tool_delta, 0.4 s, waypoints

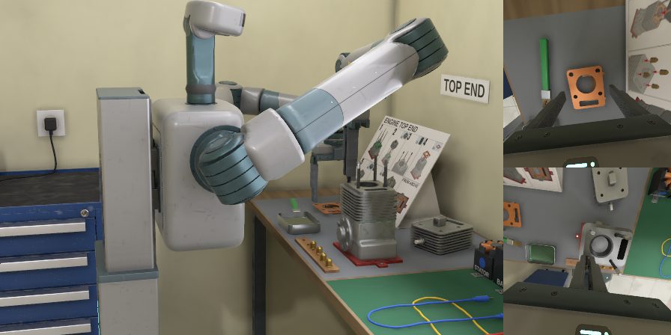R 246 362 1682, 0 100 0, 21 0 -98, 9. L 249 521 2044, 0 100 0, 96 0 26, 108. Base. Camera 1428, 0 21 98, 100 0 0

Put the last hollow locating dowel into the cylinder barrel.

R501501515500500481491 L500500500 B500500500
